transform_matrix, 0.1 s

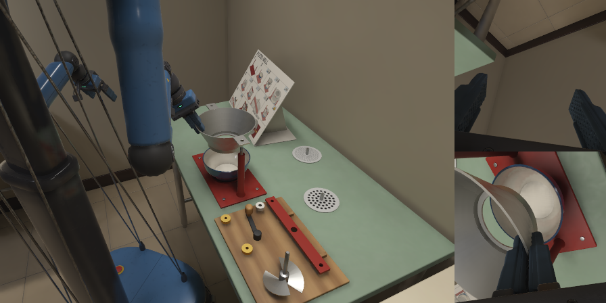R 277 -232 203, 20 -43 -88, -37 80 -48, 7. L 395 270 187, 56 4 -83, -6 100 0, 94. Base. Camera -483 -642 721, 75 31 -58, 37 -93 -2
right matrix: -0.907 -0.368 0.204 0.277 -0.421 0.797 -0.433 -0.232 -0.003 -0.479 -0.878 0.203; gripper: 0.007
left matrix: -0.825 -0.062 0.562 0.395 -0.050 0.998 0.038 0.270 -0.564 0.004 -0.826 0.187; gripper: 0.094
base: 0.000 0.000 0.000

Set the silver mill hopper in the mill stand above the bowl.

right matrix: -0.911 -0.359 0.205 0.276 -0.413 0.795 -0.445 -0.230 -0.004 -0.490 -0.872 0.201; gripper: 0.000
left matrix: -0.825 -0.063 0.562 0.396 -0.050 0.998 0.038 0.270 -0.563 0.003 -0.826 0.186
